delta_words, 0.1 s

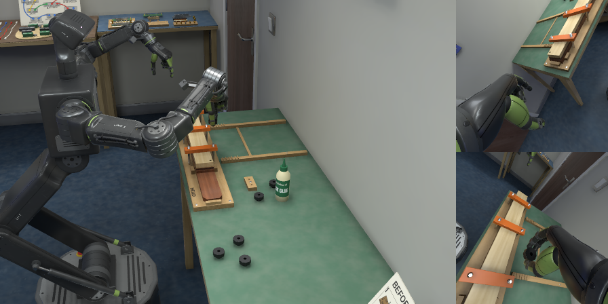R -57 759 1603, 1 100 0, 2 0 100, 23, tips 15 28 124, 23 66 125, 6 66 125, -10 43 56, -22 41 51. L -294 765 2107, 1 100 0, -93 0 37, 49, tips 15 -3 125, 15 -90 126, 6 -44 74, -10 -40 66, -21 -39 60. Base. Camera 916, 0 48 87, 100 0 0

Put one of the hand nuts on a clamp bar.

R left 14 away 64 ccw 8 close 15t502525491i499489496m500487495r500500500l500500501 L right 0 close 1t500500500i500500500m500500499r500500500l500500500 B500500500
